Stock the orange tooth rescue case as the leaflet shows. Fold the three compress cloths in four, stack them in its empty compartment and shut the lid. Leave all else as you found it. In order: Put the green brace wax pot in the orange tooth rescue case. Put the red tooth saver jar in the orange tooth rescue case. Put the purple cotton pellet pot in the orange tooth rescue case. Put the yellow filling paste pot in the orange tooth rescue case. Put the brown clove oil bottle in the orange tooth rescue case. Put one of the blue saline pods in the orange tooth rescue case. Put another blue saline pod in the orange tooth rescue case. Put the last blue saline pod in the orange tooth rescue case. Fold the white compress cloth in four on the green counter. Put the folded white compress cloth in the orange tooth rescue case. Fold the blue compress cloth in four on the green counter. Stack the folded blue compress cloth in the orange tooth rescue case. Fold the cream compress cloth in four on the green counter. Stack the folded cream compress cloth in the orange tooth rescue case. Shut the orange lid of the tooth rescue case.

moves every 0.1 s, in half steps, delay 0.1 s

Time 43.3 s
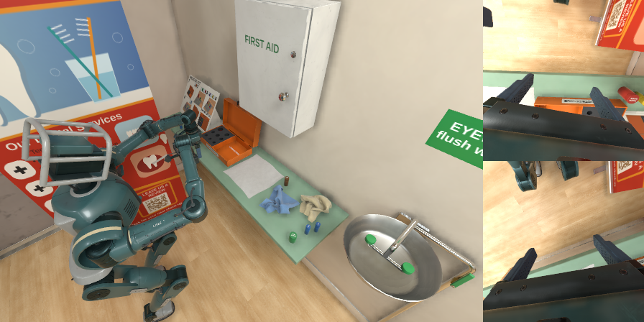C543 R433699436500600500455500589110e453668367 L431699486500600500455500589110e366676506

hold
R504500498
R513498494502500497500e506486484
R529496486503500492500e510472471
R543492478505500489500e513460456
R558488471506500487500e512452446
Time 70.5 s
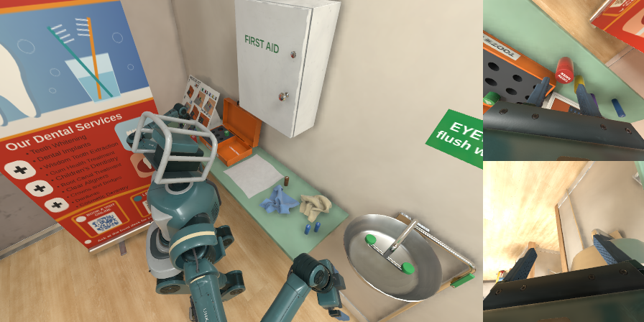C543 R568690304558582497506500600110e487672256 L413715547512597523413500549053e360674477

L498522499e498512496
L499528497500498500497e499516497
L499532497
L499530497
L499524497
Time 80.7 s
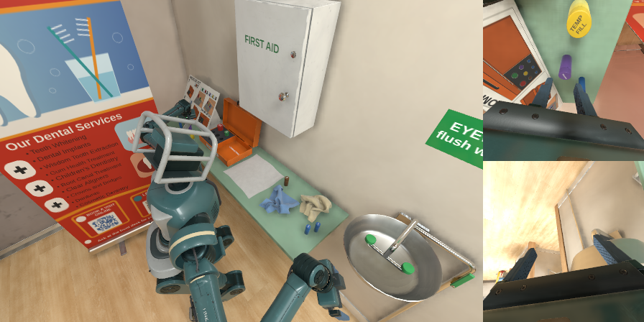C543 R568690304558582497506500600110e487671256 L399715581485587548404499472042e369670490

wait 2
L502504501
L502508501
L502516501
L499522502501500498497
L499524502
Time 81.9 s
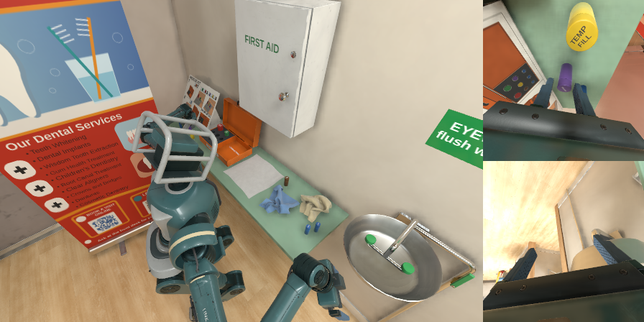C543 R568689304558582497506500600110e487671256 L399723582486586548404500472039e370672491

L500506500
hold
hold
L500500500500502500495
hold
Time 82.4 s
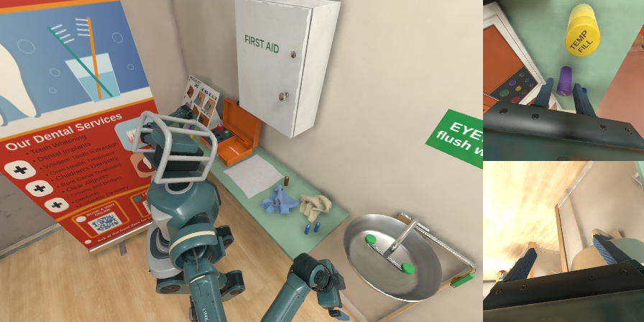C543 R568689304558582497506500600110e487671256 L399724582486586548404500472039e370672491

L500500500498500499495
L500500500498498499495
L500500500500500500495
L500500500502500501495
L500500500500500500495
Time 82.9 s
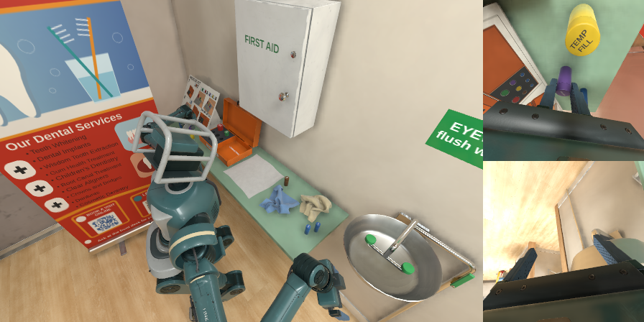C543 R568689304558582497506500600110e487671256 L399724582486587548404500472025e370672491

L500500500
L500500500500500500495
hold
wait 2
L500490500
L500476500
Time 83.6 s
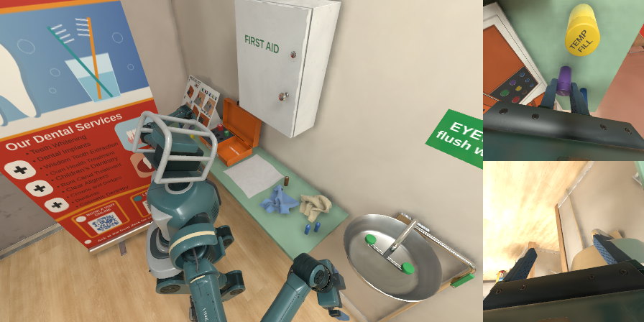C543 R568689304558582497506500600110e487671256 L399724582486587548404500472024e370672491

L502454497
L503438495
L507434490500502500500
L512442486500504500500e496498495
L519458482500514500500e492498490
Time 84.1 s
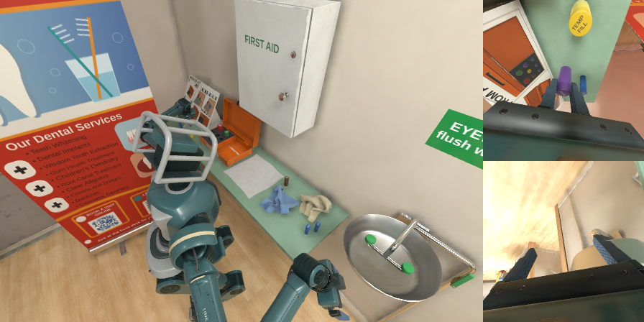C543 R568690304558582497506500600110e487671256 L401709580487587548404500473024e369669490

L531472475500524500500e491500489
L544480467500528500500
L557482461500530500500
L563486456500530500500
L568488452500530500500
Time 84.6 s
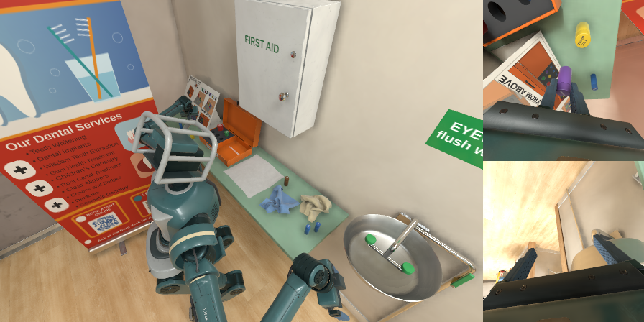C543 R568689304558582497506500600110e487672256 L413703571499586550400500498024e367669487

L571490451500530500500
L573492452498530499500
L569496455498530499500
L565498457498530499500e502508504
L565500457500528500500e506508509
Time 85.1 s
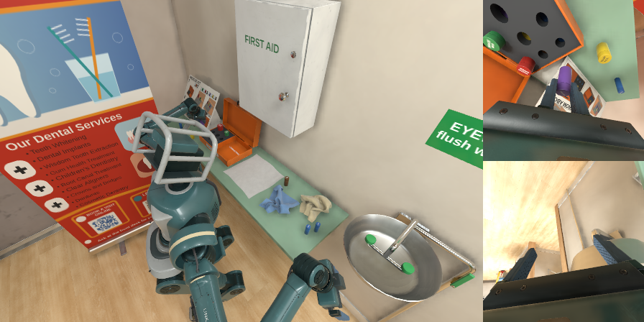C543 R568690304558582497506500600110e487672256 L432702559513587549403500525024e367669487

L568502456500530500500e510510514
L571504456500530500500
L571508456498530499500
L568510456500530500500
L563510460500530500500
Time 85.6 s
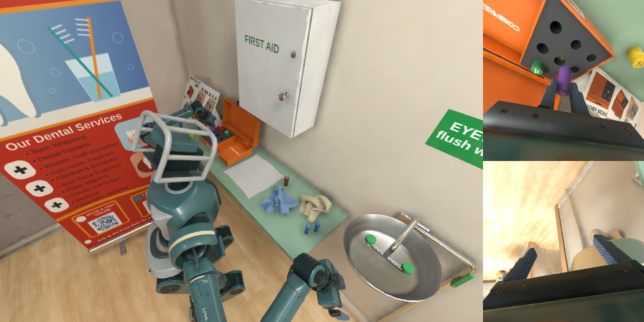C543 R568690304558582497506500600110e486671256 L450703547525586543414500550024e370671491

L551512467500530500500
L539514473498528499500
L524520485499522497500
L512524493500516500500
L502526497500508500500e495510497
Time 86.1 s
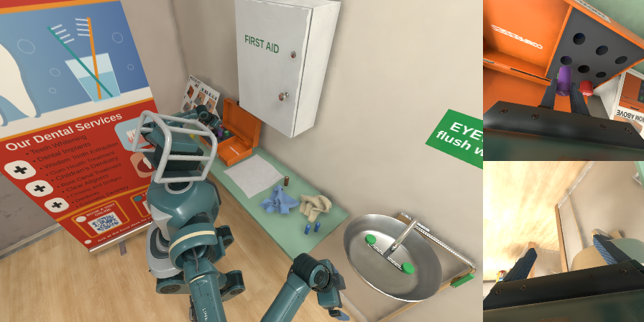C543 R568689304558582497506500600110e486671256 L459707541534586537426500567024e372671493

L501524498
L500514500
hold
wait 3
L499500502
hold
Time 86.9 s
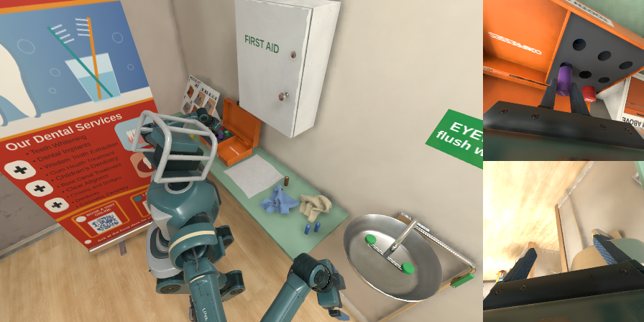C543 R568689304558582497506500600110e486671256 L459711541535586536428501569024e371672493

L500502500
L500504500
L500508500
L500510500
L500510500
